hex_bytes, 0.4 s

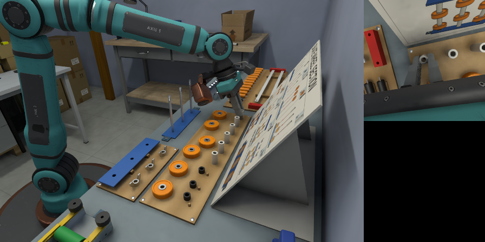R 172 367 694, 33 93 -17, -46 0 -89, 15. Camera 397, -3 49 87, 100 6 0

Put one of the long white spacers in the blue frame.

87E8AA56B800800800EEB
